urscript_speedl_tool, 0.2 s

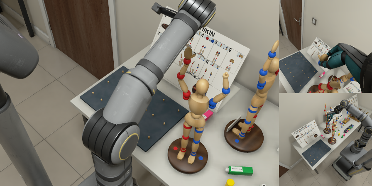R 92 562 701, -33 93 17, 46 0 89, 0, tips 13 30 105, 13 48 106, 5 37 55. Base. Camera 1885, -1 76 65, 100 1 0

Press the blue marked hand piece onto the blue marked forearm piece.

speedl(in_tool([-0.139, -0.036, -0.193, 0.02, -0.02, -0.10]), a=5)
rq_move(255)
set_thumb([0.000, 0.000, 0.000])
set_index([0.000, 0.000, 0.000])
set_middle([0.000, 0.000, 0.000])
set_base([0.000, 0.000, 0.00])
